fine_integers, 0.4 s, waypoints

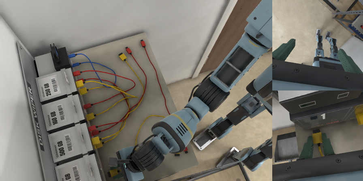R 615 -264 41, 53 -23 -81, -38 -93 1, 23. L 292 199 385, 0 0 -100, 0 -100 0, 110. Camera 599 -167 1030, -23 -27 -93, -75 66 0
61520,-26398,4089,28237,-5529,9005,2266,29248,19924,38460,31379,-3,5,11000

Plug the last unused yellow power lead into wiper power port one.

61929,-26770,4516,28129,-5526,9273,0,29255,19929,38454,31378,-12,1,11000
